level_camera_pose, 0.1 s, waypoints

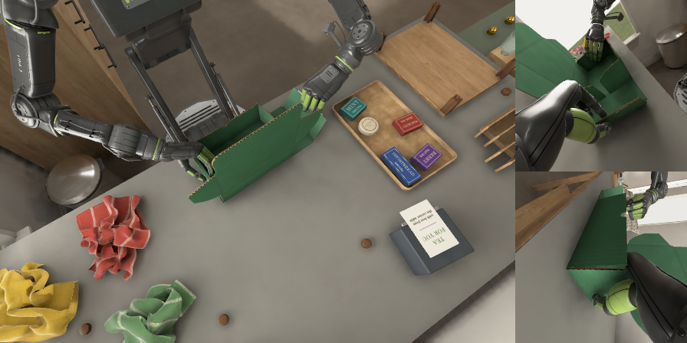R -186 710 298, 44 72 -53, 85 -14 52, 10, tips 14 34 124, 21 59 125, 4 60 125, -13 60 122, -28 62 109. L 105 681 493, -20 97 -15, 77 25 58, 1, tips 15 -34 125, 16 -57 126, 7 -44 74, -10 -40 66, -22 -39 60. Base. Camera 741, -6 92 39, 100 6 0
R454677325544572447585486552010t500500500i500500500m500500500r500500500l500500500 L526670373480597485577525558001t500500500i500500500m500500500r500500500l500500500 B500500500

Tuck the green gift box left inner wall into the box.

R453679324545571446584486552009t501501499r500498499l500499500 L526670373480597485577525558000t500494500i500506500 B499500500
